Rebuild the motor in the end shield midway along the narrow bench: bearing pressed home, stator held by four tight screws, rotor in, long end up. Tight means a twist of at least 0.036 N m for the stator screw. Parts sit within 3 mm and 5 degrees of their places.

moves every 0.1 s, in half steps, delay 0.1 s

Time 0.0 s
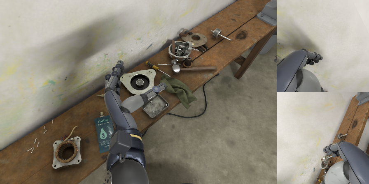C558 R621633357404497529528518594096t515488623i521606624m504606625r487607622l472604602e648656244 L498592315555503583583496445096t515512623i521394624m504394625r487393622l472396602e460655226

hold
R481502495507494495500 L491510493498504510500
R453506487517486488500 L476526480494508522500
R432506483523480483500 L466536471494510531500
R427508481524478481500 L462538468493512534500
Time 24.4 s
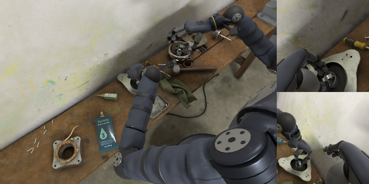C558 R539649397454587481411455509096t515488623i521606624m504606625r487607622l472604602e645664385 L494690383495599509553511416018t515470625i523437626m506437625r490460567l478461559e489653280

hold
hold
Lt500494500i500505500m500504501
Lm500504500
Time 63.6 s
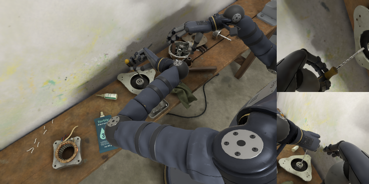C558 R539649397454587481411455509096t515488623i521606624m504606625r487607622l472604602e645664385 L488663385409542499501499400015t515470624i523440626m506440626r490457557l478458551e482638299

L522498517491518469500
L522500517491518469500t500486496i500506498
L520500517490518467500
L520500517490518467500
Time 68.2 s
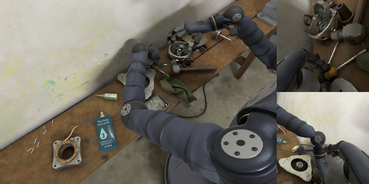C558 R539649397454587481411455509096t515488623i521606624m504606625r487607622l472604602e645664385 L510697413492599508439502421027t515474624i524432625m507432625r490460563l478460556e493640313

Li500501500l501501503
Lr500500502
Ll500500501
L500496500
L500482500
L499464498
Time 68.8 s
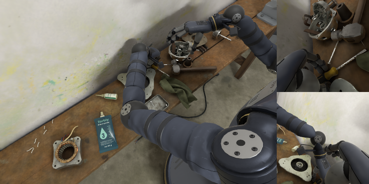C558 R539649397454587481411455509096t515488623i521606624m504606625r487607622l472604602e645664385 L510696413492599508439502421026t515474624i524433625m507432625r490460566l479461559e492640313

L498450494501498497500e478480494
L493446490499494498500m500501500
L485454474498484496500
L475468456498472494500
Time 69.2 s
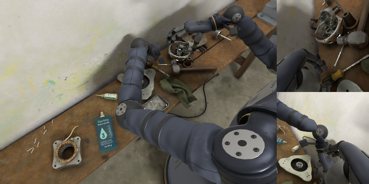C558 R539649397454587481411455509096t515488623i521606624m504606625r487607622l472604602e645664385 L510686411492599508442502419026t515474624i524433625m507432625r490460566l479461559e487636309

L471482447498466494500
L471488447496466495500
L472492451496468495500
L476492460498472494500
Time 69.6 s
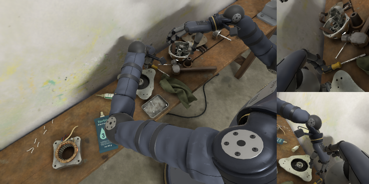C558 R539649397454587481411455509096t515488623i521606624m504606625r487607622l472604602e645664385 L503682400494600504464502407026t515474624i524433625m507433625r490460566l479461559e481637297

L487496475498484496500
hold
hold
hold
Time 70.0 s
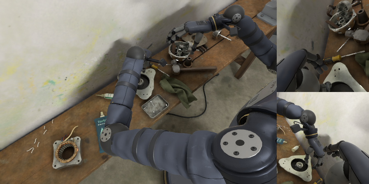C558 R539649397454587481411455509096t515488623i521606624m504606625r487607622l472604602e645664385 L501681395496600503473502404026t515474624i524433625m507433625r490460566l479461559e480638293

hold
Lt499504501i499494502m499503498
Lt499516502i497482503m499516486
Lt500529501i496472501m499521470
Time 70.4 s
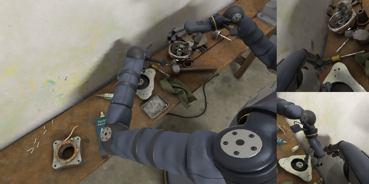C558 R539649397454587481411455509096t515488623i521606624m504606625r487607622l472604602e645664385 L501681395496600503473502404031t514479626i523425627m506439621r490460566l479461559e480638293

Lt501532498i493470497m500518459
Lt501524496i494479495m501508465
Lm501503483
Li498497499m500501494
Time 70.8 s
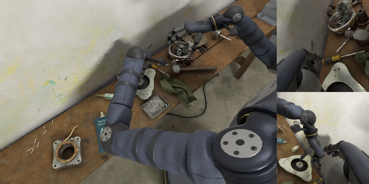C558 R539649397454587481411455509096t515488623i521606624m504606625r487607622l472604602e645664385 L501681395496600503473502404068t515511623i516397625m506457577r490460566l479461559e480638293

Lm500500497
Lt500498501i500501500m500499497
L498502494499496498500t500485502i500511501
L493506488499492498500t500483500i500512501
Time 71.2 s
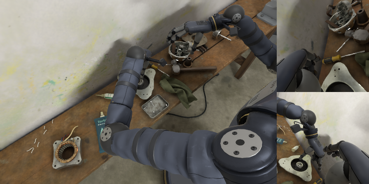C558 R539649397454587481411455509096t515488623i521606624m504606625r487607622l472604602e645664385 L501681395496600503474502403065t515509624i515401626m506456574r490460566l479461559e480638293

L490508482499490498500t500487498i500509499
L490508481499488498500t500492493i500509490
L490506481499488498500t500490487i500511484
L490508481499488498500t501490485i501511484
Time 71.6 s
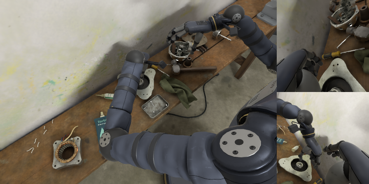C558 R539649397454587481411455509096t515488623i521606624m504606625r487607622l472604602e645664385 L499683391498600502482502402039t516491618i515418617m506456574r490460566l479461559e479639288

L490508481499488498500t501489489i501510491
L490508482499488498500t499496497i500503499m500500499
L488508483497488499500t500490497i501510496m500500497r500500498l500499498
L490508481497488499500t500497499i500502499m501500500r500500501l501500500
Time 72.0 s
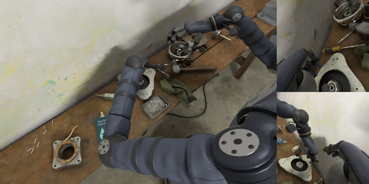C558 R539649397454587481411455509096t515488623i521606624m504606625r487607622l472604602e645664385 L497685387499600501491501400024t516481608i516427608m506456573r490460565l479461559e479640284

L491508484499490498500t501493497i501508497m500500499r500500499l500500499
L494512487499492498500t500502500i499497501m500500502r500500501l500500501
L494514492499494498500t500502500l500500501
L496514495e498500494
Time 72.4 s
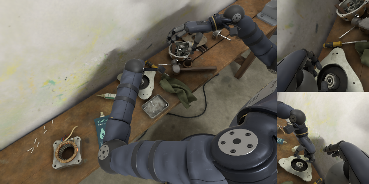C558 R539649397454587481411455509096t515488623i521606624m504606625r487607622l472604602e645664385 L495687384500600500498500400020t516478606i517429607m506456574r490460565l479461559e479642281

L499514498
L500514500
L502514499
L502512499
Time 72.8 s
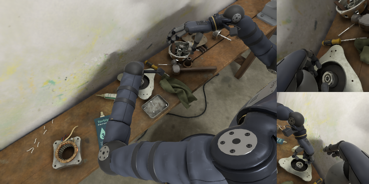C558 R539649397454587481411455509096t515488623i521606624m504606625r487607622l472604602e645664385 L495690384500600500498500400022t516479606i517427607m506456574r490460566l479461560e479642281

L500510500
hold
hold
hold
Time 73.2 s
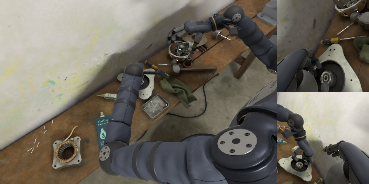C558 R539649397454587481411455509096t515488623i521606624m504606625r487607622l472604602e645664385 L495691384500600500498500400022t516479606i517427607m506456574r490460566l479461560e480643281

L502506499t501498500i500501500
L501514497t501495499i501505499m500500499l500500499
L501518497t500497500i500503500m500501500l501500500
L501516497t500495499i501505499m500500499r500500499l500500499
L500512500t500500501i500500501m500500501r500500501l500500501
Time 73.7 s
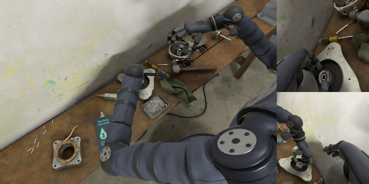C558 R539649397454587481411455509096t515488623i521606624m504606625r487607622l472604602e645664385 L495694384500600500498500400017t517476606i517431607m506457574r490460566l479461559e480644280

L500510500t501497499i501504499m500500499r500500499l500500499
L500506500t500502501i499498501m500500501r500500501l500500501
Lt500502500
hold
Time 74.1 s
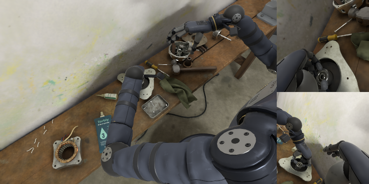C558 R539649397454587481411455509096t515488623i521606624m504606625r487607622l472604602e645664385 L495696384500600500498500400015t517475606i517432607m506457575r490460566l479461560e481644281

Lt500502500i500497501
L500500500i499497501
L500484500
L502466506500502500500
L511450521501514502500
